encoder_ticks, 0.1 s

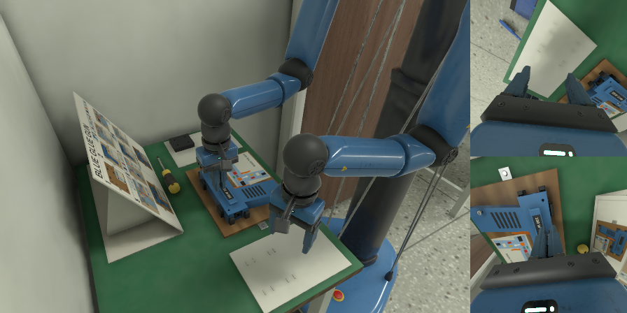R joints -25 16 84 0 -100 109, 491 -20 875, 0 1 -100, 99 11 0, 8. L joints -1 -4 112 0 -108 -149, 405 211 892, 0 0 -100, 50 -87 0, 70. Torso joints 753. Base. Camera 660 542 1432, -28 -73 -62, -93 37 -1
1761,2228,3007,2053,913,3291,8,2039,2002,3322,2051,821,350,70,753,0,0,2048

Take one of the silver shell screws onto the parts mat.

1836,2207,3037,2048,900,3215,0,2040,2003,3321,2051,821,349,70,753,0,0,2048
